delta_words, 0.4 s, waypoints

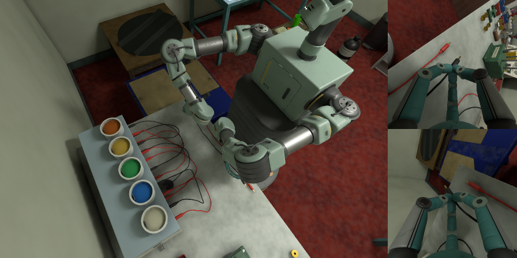R -10 920 656, -28 66 70, 25 75 -61, 3, tips 0 -9 145, 9 3 145, -9 4 146. L 228 921 269, 38 66 -65, 33 -75 -57, 1, tips 0 8 146, 9 -4 145, -8 -4 145. Base. Camera 1788, 2 88 48, 100 -2 0

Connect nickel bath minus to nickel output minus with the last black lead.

R left 37 up 62 near 55 tipaway 1 ccw 25 tipleft 2 close 3t500502499i495499498m505499498 L left 56 up 28 near 22 tipnear 1 cw 26 tipleft 6 close 1t500498499i495501498m504501498 B500500500
